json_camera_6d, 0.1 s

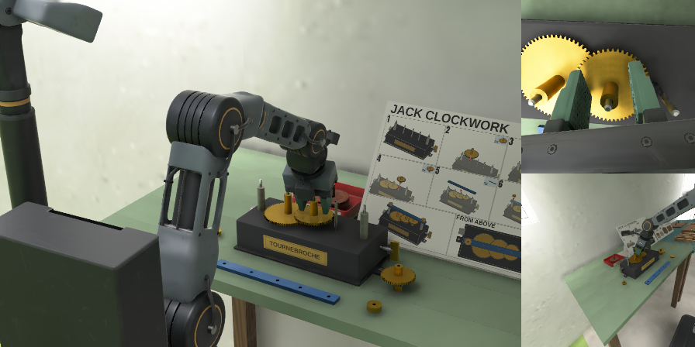R 111 59 1776, 17 68 71, 93 12 -35, 40. Base. Camera 893, -3 -91 -41
{"arm": {"position": [0.111, 0.059, 1.776], "rotation": [0.324, -0.718, 0.616, 0.930, 0.124, -0.345], "gripper": 0.040}, "base": [0.000, 0.000, 0.000]}

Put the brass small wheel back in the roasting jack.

{"arm": {"position": [0.111, 0.049, 1.769], "rotation": [0.325, -0.717, 0.616, 0.930, 0.124, -0.345], "gripper": 0.040}, "base": [0.000, 0.000, 0.000]}
